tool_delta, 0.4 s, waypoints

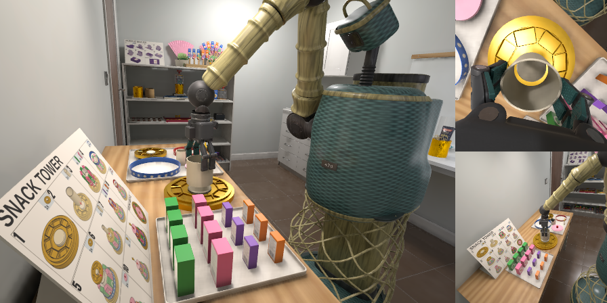R -81 283 797, 0 100 0, 60 0 -80, 92. Camera 400, 1 29 96, 100 -5 0

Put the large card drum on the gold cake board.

R500501517500500500498
